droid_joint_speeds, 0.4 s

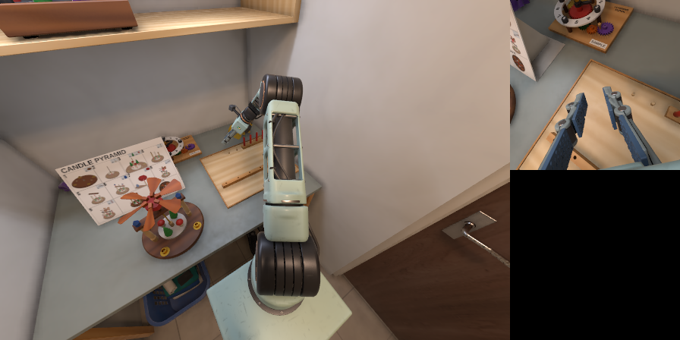R joints 34 56 9 70 39 50 -97, 701 -172 206, 44 44 -78, 69 -72 -2, 30. Torso joints 434. Base. Camera -13 93 788, 57 -35 -74, -53 -85 0

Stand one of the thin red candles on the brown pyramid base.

[0.02, 0.17, -0.08, -0.13, 0.32, -0.39, 0.22, 0.78, 0.000, 0.000, 0.000, 0.000]
